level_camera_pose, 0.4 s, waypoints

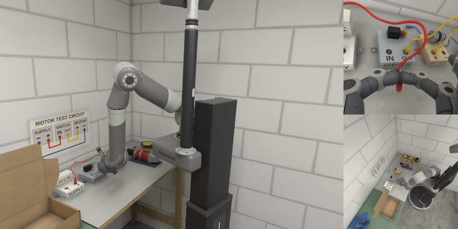R -376 594 1182, -47 57 67, 65 -30 70, 0, tips 0 -13 158, 30 94 176, 0 8 159, -30 95 176. Base. Camera 1561, 1 22 98, 100 -3 0
R406649545453557567565470570000t500500500i500500500m500500500r500500500 B500500500

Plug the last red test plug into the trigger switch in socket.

R398645545452525584584486552000t500519487m500472480r500501500
